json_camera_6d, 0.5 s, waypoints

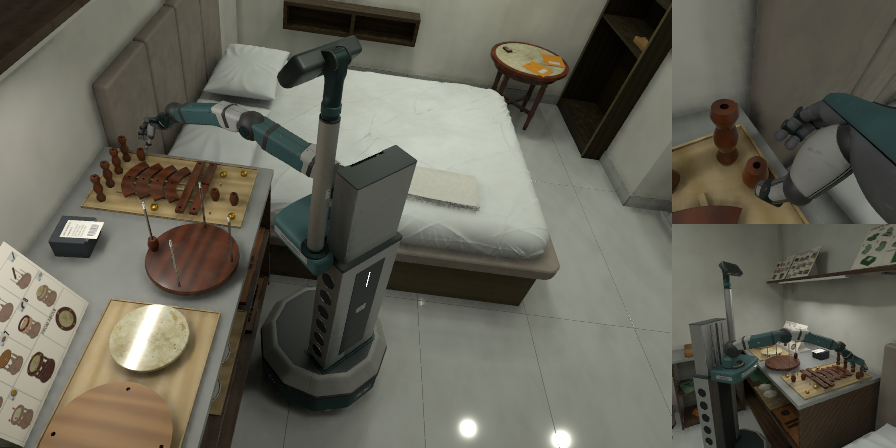R -758 -328 1875, -50 75 43, -48 -66 58, 50, tips 15 14 125, 24 80 126, 6 80 125. Base. Camera 2048, 11 -70 -71
{"arm": {"position": [-0.758, -0.328, 1.875], "rotation": [-0.717, -0.082, -0.692, -0.485, -0.655, 0.579], "gripper": 0.050, "thumb": [0.015, 0.014, 0.125], "index": [0.024, 0.080, 0.126], "middle": [0.006, 0.080, 0.125]}, "base": [0.000, 0.000, 0.000]}

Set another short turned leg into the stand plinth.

{"arm": {"position": [-0.782, -0.287, 1.903], "rotation": [-0.709, -0.072, -0.701, -0.498, -0.653, 0.571], "gripper": 0.050, "thumb": [0.015, 0.014, 0.125], "index": [0.024, 0.080, 0.126], "middle": [0.006, 0.080, 0.125]}, "base": [0.000, 0.000, 0.000]}
